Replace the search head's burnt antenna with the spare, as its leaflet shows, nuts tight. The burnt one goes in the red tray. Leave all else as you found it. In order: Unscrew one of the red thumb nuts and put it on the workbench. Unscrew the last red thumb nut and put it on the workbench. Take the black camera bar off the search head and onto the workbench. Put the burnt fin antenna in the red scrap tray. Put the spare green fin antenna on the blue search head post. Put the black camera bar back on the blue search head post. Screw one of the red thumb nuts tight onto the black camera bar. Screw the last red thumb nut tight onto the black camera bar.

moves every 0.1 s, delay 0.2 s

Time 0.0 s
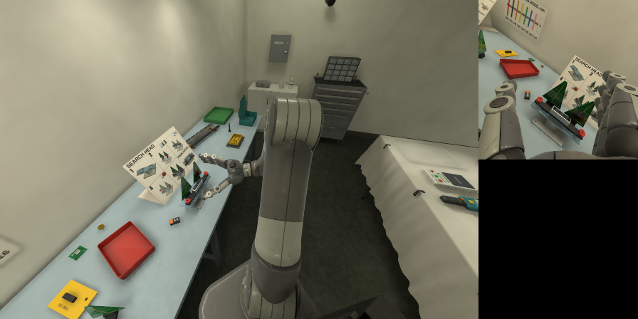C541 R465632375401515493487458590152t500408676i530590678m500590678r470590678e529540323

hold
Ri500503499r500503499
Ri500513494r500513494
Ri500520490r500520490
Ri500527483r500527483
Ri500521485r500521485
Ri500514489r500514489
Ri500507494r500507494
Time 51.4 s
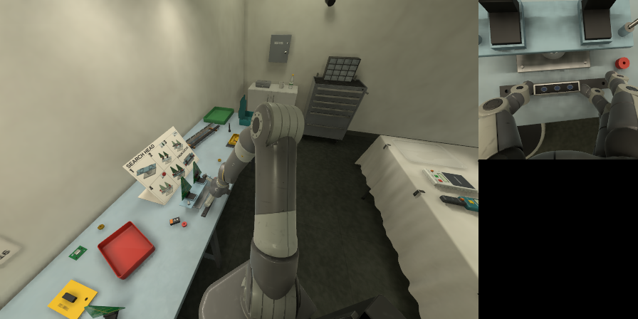C541 R464690392461590520541497591085t500442676i530595676m500551678r470595676e524546333

Rt500501500m500499500
Rt500499500m500501500
R500502500502500499500t500497500m500502500
Rm500503500
Rt500493500i500507497m500509500r500507497
Rt500483500i500517491m500516500r500518490
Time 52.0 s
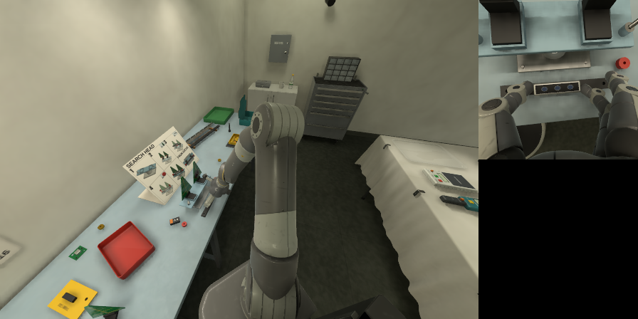C541 R464690392461590520541497591090t500440675i530595676m500554678r470595676e524546333

Rt500480500i500519489m500514500r500520488
Rt500481500i500516489r500518488
Rt500487499i500513490r500513491
Ri500510492r500509493
R499500499t500498499i500507494
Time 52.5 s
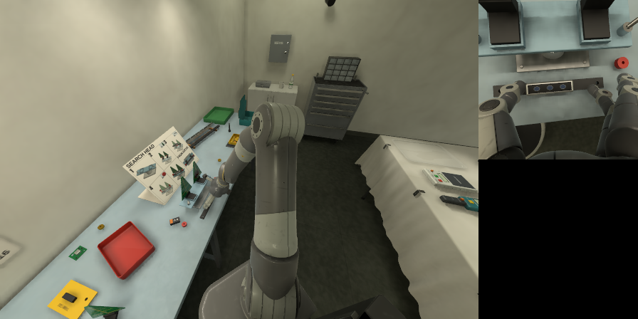C541 R464690392461590521541497591126t500420676i530615664m500570678r470617663e524546333

R499494499t500501500
R499483500501499499500t500502500r500501499
R501470500501494499500t500508501i500501499r500501499
R503457500501485499500t500509501
R505449500500477498500
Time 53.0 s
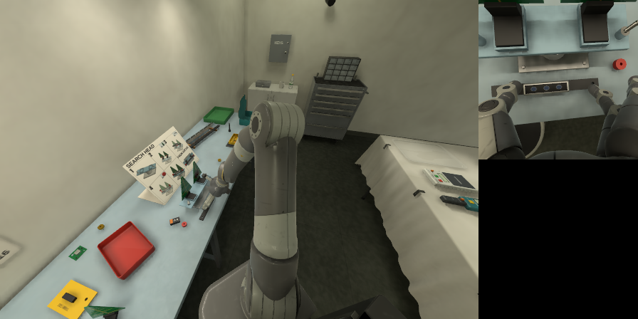C541 R464683391461590520537495593127t500420675i530624657m500570678r470624658e522541327

R507443499500472497500
R503443502501469497500t500505500m500493500
R497446509501467497500t500510500m500490500
R488454517500465497500t500510500m500488500
R477464525500464497500t500509500m500488500
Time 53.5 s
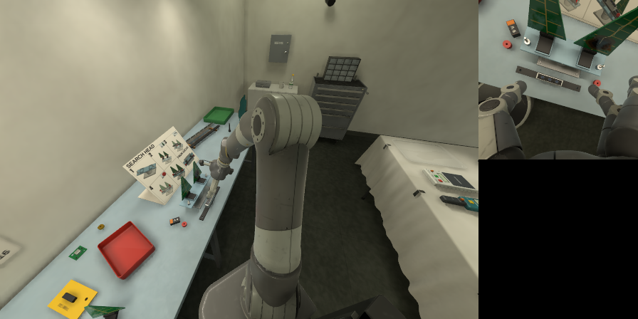C540 R465656392459591504491491599115t500428676i530624657m500567678r470625657e523535315

R471471530501464497500t500507500m500488500
R471474530502465498500t500506500m500488500
R472476528503468499500t500507500m500488500
R472483526503468500500t500508500m500488500
R470498524503467500500t500509500m500488500
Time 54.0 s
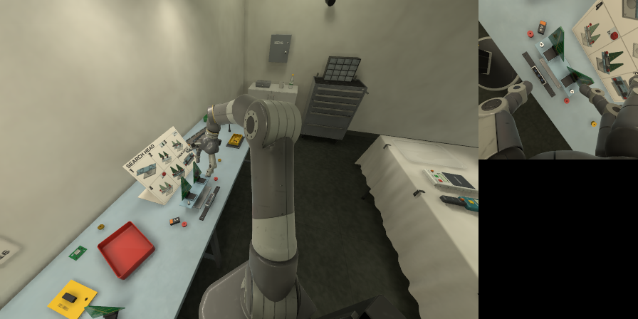C541 R451636407470594481426490567083t500441676i530624657m500546678r470625657e517547335

R473516519502472500500t500509500m500488500
R483534509501484499500t500511500m500488500
R494542502501494500500t500512500m500495500
R500539500t500512500m500496500
R501528500t500505500m500495500
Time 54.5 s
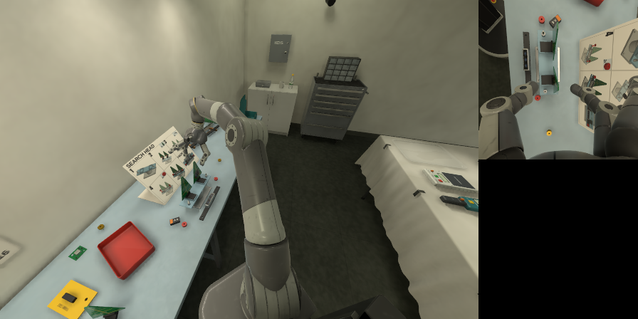C541 R441644414480594474406489532054t500453676i530624657m500530678r470625657e507564350

R500514500t500505500
Rt500505500m500495500
Rt500505500m500495500
Rt500505500m500495500
Rt500506500m500495500
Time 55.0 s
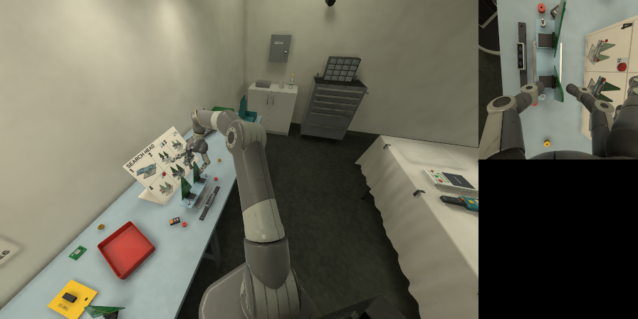C541 R441654414479594474406488532038t500463676i530624657m500524678r470625657e507566352

Rt500506500m500495500
Rt500506500m500495500
Rt500505500m500495500
Rt500505500m500495500
Rt500505500m500495500
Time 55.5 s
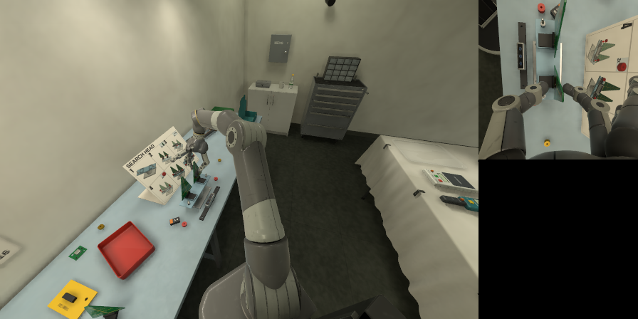C541 R441654414479594474406488532021t500471676i530624657m500516678r470625657e507566351

Rt500505500m500495500
Rt500505500m500494500
Rt500505500m500495500
Rt500505500
Rt500505500
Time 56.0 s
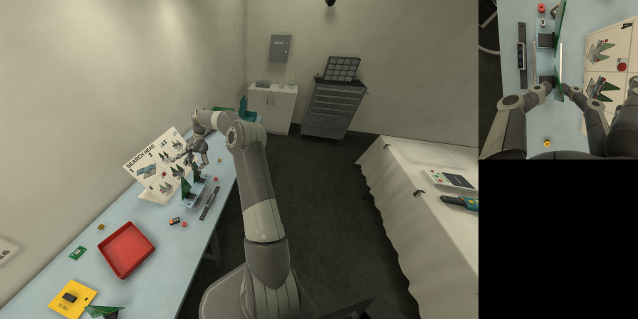C541 R441654414479594474406488532009t500478676i530624657m500509679r470625657e507566351

Rt500505500
Rt500505500
Rt500505500
Rt500502499m500496498
Rt500508496i500496503m500485493r500496504
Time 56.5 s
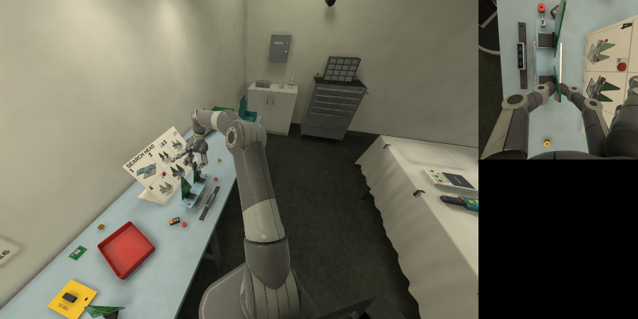C541 R441654414479594474406488532000t500484676i530624657m500508679r470625657e507566351

Rt500514493i500494505m500475486r500493506
Rt500518492i500492506m500472484r500493506
R500498500t500517492i500492506r500492506
R500493500t500517492i500492506r500492506
R499489500i500492505r500492506
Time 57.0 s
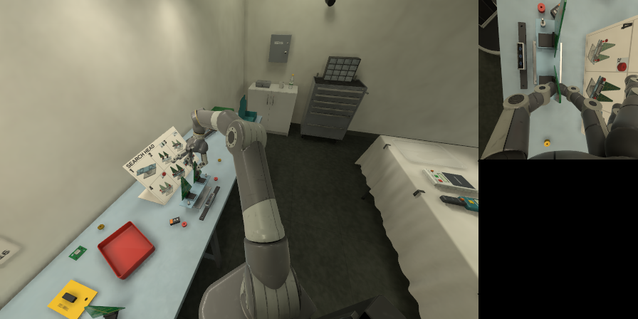C541 R441654414479594474406488532000t500486675i530617662m500505677r470618663e507566351

R498488501500501500500i500492505r500492505
R490486503500502500500i500492505r500492505
R474481507500505500500
R461479506500509500500i500494504r500493504
R458482496500512499500i500493504
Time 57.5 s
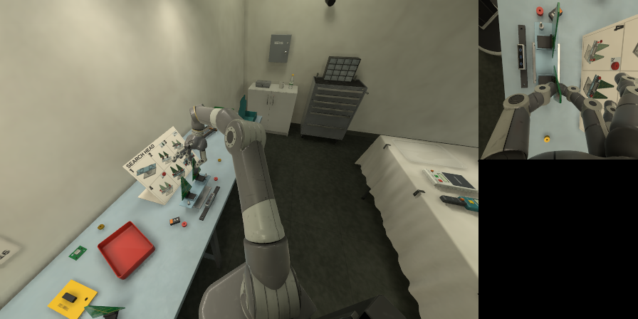C541 R435646416478594475407488536000t500486675i530605671m500505677r470605672e503567351

R462487481500513500500i500493504
R467491464500514501500i500493503r500497501e501473479
R471496452500515500500e507465472
R472498447501516500500r500497501
R471499447501515501500r500496501
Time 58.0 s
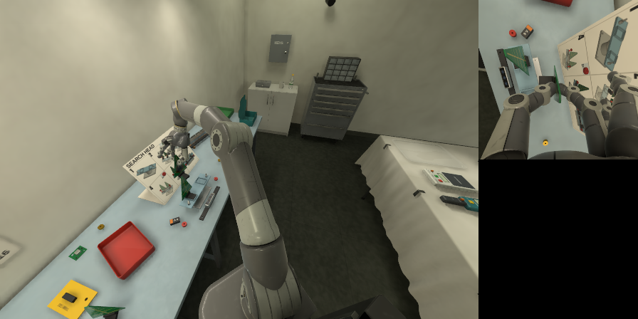C541 R416640405474594480418489556000t500486675i530596675m500505677r470599675e498559343

R472499447500515501500
R473499448499516500500
R472499448500516500500
R471499448500515500500
R472498448500515500500
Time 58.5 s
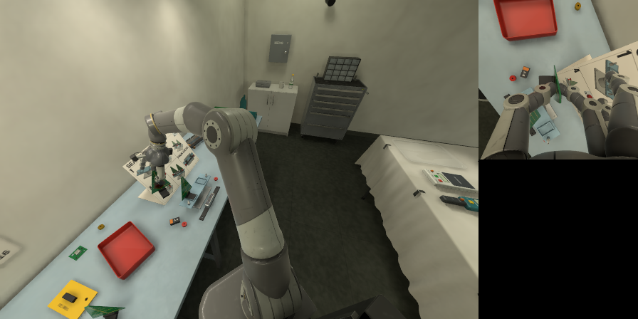C541 R400640376469595489439489578000t500486675i530594676m500505677r470594676e496544324

R472498448500515501500
R472499447500515501500
R472500448500515500500
R473503452500515500500
R476510457500515500500
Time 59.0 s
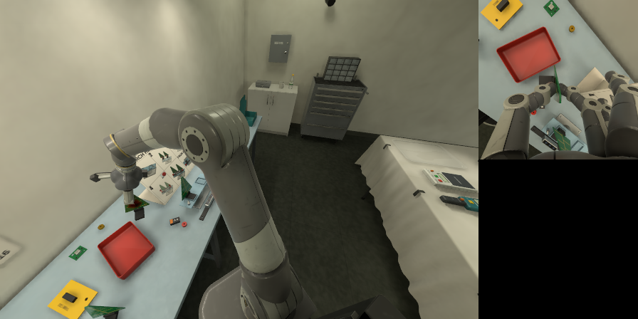C541 R384639347467594499464488593000t500486675i530594676m500505677r470594676e489538307

R482521466500514500500
R488528478500512500500
R494528489500509501500
R498523495500505501500
R500511499500502500500
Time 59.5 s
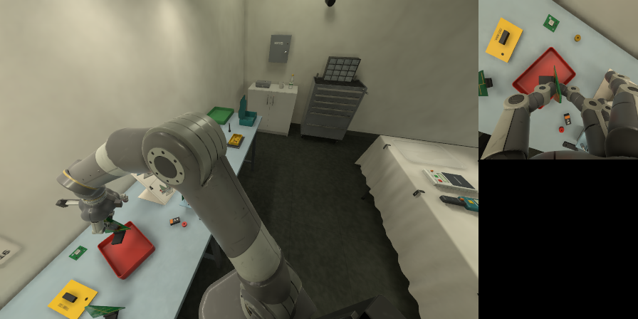C541 R374649328468595508489489599000t500486675i530594676m500505677r470594676e480539300

hold
R501499500
hold
hold
R504508492
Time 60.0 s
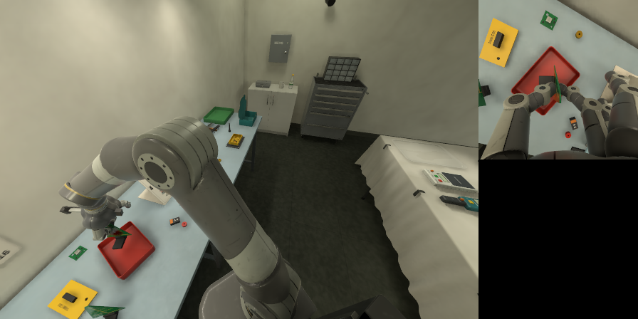C541 R373654328469595509493489599000t500486675i530594676m500505677r470594676e479540300

R507518486
R505527489
R501532496
R500527501
R501517500
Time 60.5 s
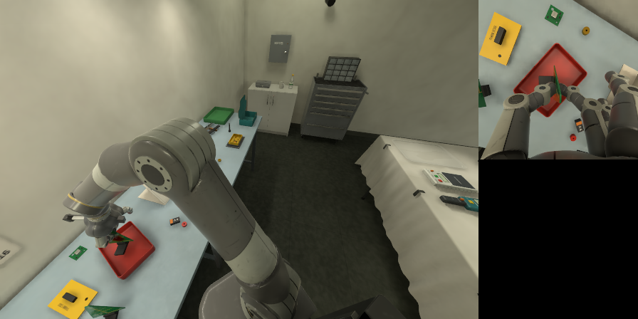C541 R375665324469595509493489599000t500486675i530594676m500505677r470594676e475542300

R501507499
hold
hold
hold
Rt500513494m500479489
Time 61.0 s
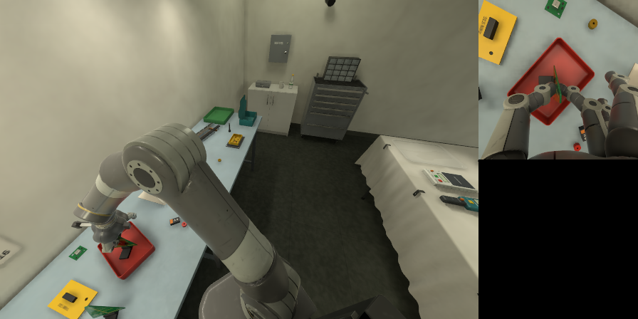C541 R375670323469595509493489599000t500486675i530594676m500505677r470594676e473543301

Rt500504498m500493497
Rt500499500m500501500
Rt500498500m500502500
Rt500497500m500503500
Rt500496500m500503500
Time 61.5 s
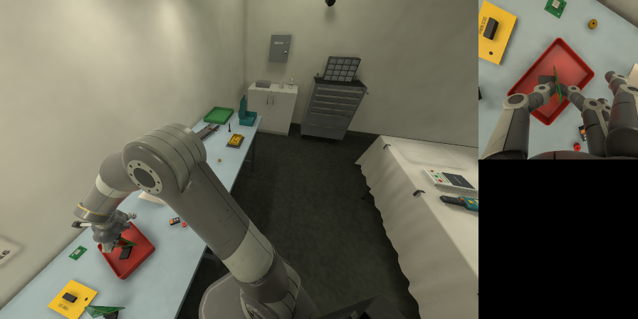C541 R375670324469595509493489599000t500485675i530594676m500507678r470594676e473543301

Rt500488500i500514493m500516500r500514493
Rt500483500i500520489m500520500r500517491
Rt500488500r500520488
Rt500494500i500514490r500515490
Ri500511492r500511492
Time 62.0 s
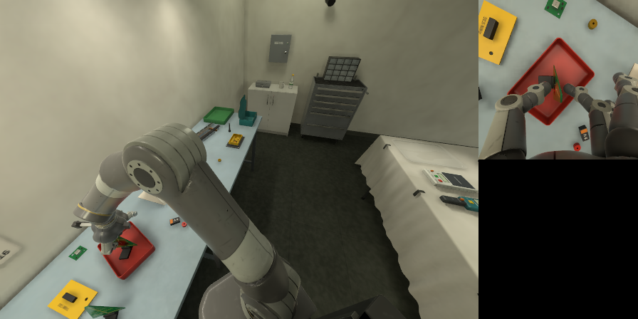C541 R375670324469595509493489599035t500469676i530613666m500527678r470613666e473543301

Ri500509493r500508493
Ri500506495r500506495
hold
R500497500
R500486500
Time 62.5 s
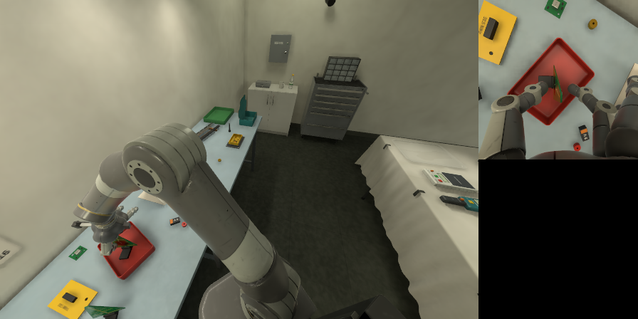C541 R375670324469595509493489599037t500468676i530624657m500529678r470625657e473543301

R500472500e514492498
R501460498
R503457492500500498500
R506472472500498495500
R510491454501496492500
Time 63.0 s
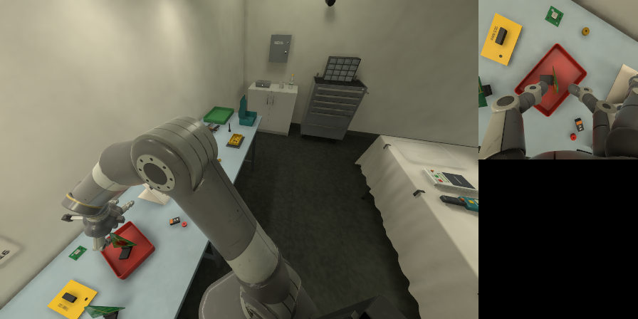C541 R376652320470595509492488599038t500468676i530624657m500529678r470625657e480538297

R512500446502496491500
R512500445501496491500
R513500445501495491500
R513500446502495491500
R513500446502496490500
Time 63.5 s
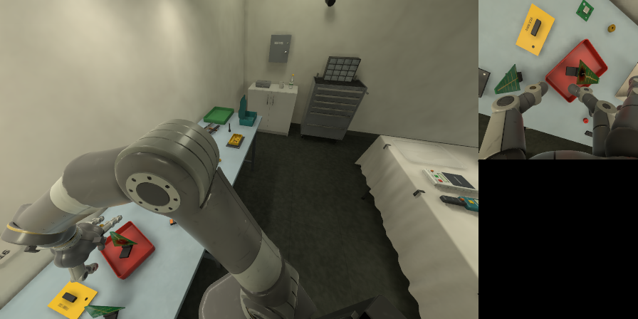C541 R382651294483598509483488598038t500468676i530624657m500529678r470625657e481536287

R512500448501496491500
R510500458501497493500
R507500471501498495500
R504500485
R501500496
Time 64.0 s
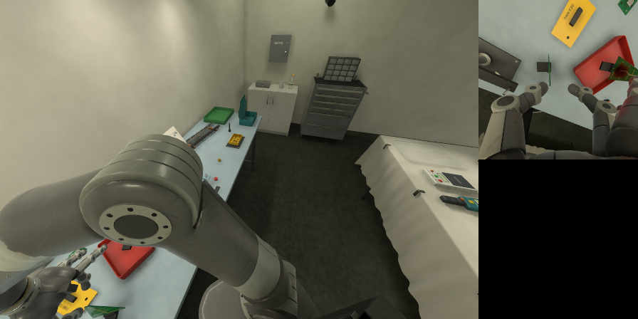C541 R389651269496599512475487596038t500468676i530624657m500529678r470625657e478537279

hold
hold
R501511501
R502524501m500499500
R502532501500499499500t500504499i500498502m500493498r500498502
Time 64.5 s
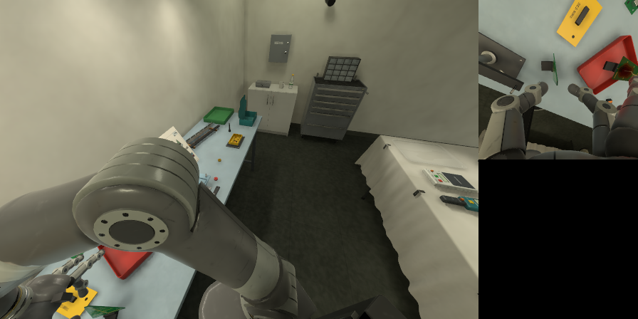C541 R389652268496599512475488596038t500468676i530624657m500529678r470625657e477537279

R501534501t500502500i500501500m500498500r500500501
R500531500t500505499i500498502m500492498r500498502
R500523500t500500501i500500499m500502501r500500499
R501512500i500501499
Ri500505496r500504497
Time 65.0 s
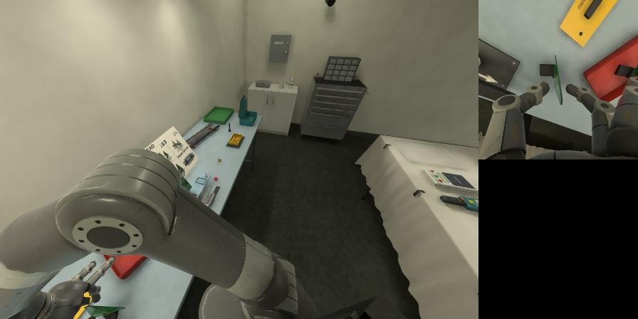C541 R389669268498599512474488596028t500472675i530621660m500523677r470622659e469542280

Rr500503497
Rt500505500i500502498m500496500r500504497
Rt500506500
Rt500506500m500495500
Rt500506500m500495500
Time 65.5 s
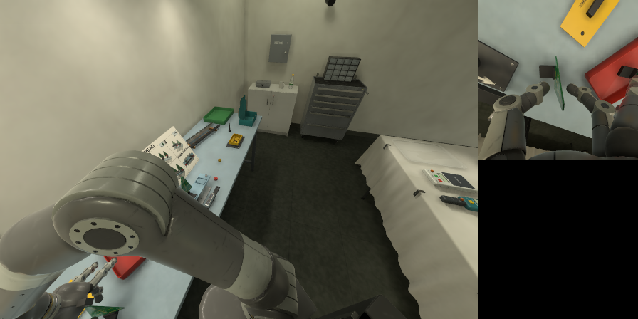C541 R390670268497599512474488596027t500473676i530625657m500524678r470625657e469542280

Rt500506500m500495500
Rt500506500m500495500
Rt500506500m500495500
Rt500506500m500495500
Rt500506500m500495500
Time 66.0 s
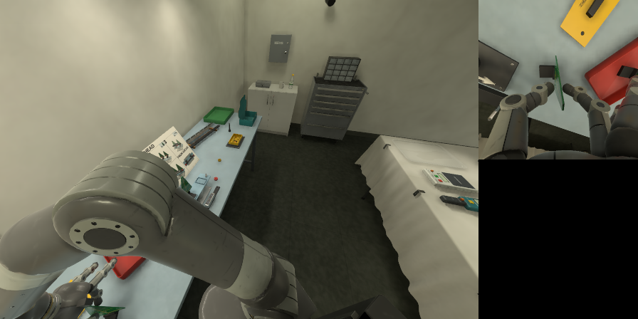C541 R390670268497599512474488596012t500482676i530624657m500517678r470624658e468542280

Rt500506500m500495500
Rt500506500m500495500
Rm500495500
Rt500503498m500495498
Rt500510495i500495504m500485493r500498502
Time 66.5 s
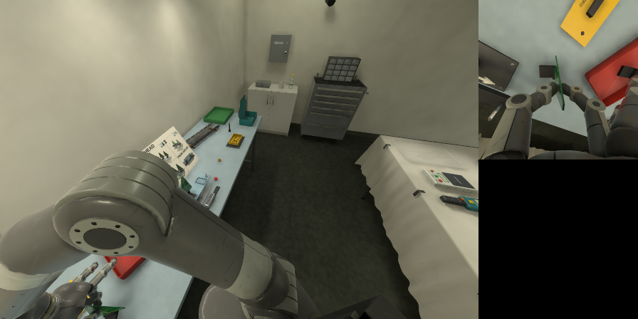C541 R390670268497599512474488596000t500489677i530625657m500511679r470624658e468542280

Rt500516491i500493506m500475486r500494505
Rt500518491i500492506m500473485r500491508
Rt500518491i500492506r500491507
R500497500i500492506r500492506
R500484500i500492505r500494504
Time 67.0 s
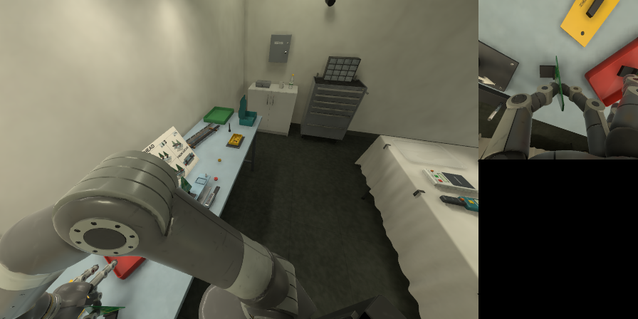C541 R390670268497599512474488596000t500490675i530616664m500509677r470615665e468542280

R500469500i500492505
R500453500i500492505
R501447504500499500500i500492505r500502498
R504460520500495500500i500492505
R507477538500492500500i500493503
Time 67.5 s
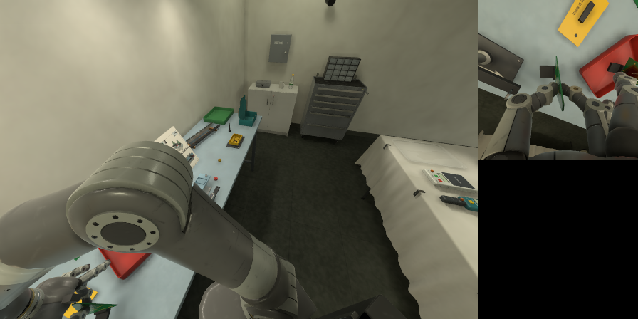C541 R390651269496599512474488596000t500490675i530604672m500509677r470604673e478537279

R509490552500490499500
R510496558500490499500
R510499559500490499500i500498501
R511499560500490499500
R510498560501491500500
